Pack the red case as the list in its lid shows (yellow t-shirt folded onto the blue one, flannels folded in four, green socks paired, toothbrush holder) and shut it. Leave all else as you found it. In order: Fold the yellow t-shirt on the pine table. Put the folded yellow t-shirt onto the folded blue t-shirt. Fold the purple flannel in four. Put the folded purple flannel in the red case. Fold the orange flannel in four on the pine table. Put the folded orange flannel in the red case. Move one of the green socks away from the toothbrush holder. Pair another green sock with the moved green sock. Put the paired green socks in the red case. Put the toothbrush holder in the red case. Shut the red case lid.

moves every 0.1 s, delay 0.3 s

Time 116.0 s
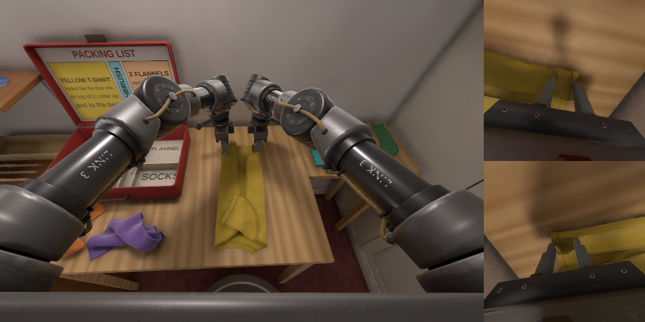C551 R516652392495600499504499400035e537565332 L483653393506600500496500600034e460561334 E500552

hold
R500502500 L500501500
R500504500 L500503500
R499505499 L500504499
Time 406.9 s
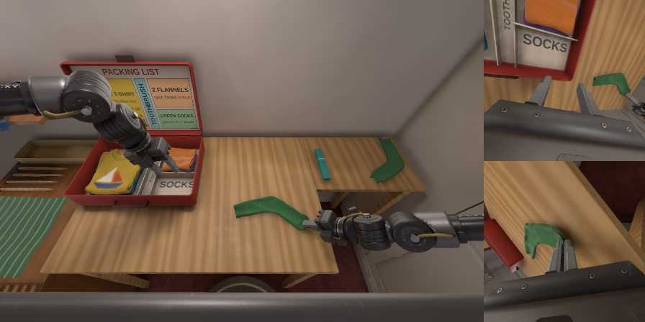C551 R557671317447577536564564457003e646581285 L441630346524597504597476500050e374544313 E500552

R498498501
hold
R500499500
R501499499
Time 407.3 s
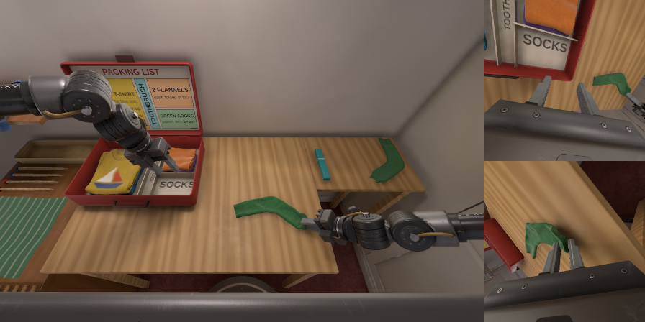C551 R556670317447577536564564457017e646581286 L441630346524597504597476500050e374544313 E500552

R502497498
R504495496
R505494495
R506492495
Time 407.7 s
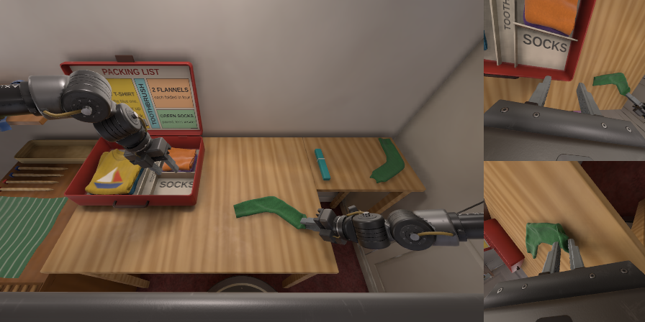C551 R556670317447577536564564457017e646580285 L441630346524597504597476500050e374544313 E500552

R507490495
R507489496
R507489497500500500504
R507488499497503499500
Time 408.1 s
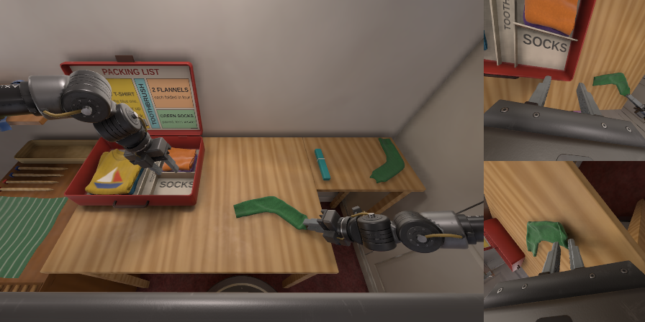C551 R558667315447577536564564457017e649578282 L441630346524597504597476500050e374544313 E500552

R506487500493505497506
R505484502491507496500
R505482503491507496500
R506480503491507497500
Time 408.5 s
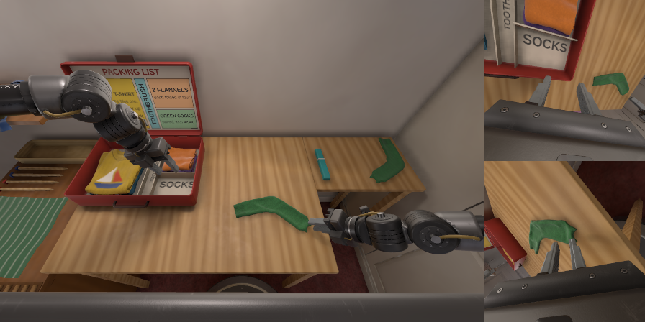C551 R561662315449578535563562453023e651573280 L441630346524597504597476500050e374544314 E500552

R507480503492506497500
R505488502495504497500
R501496501498502498503e497493509
R500500500e498496506
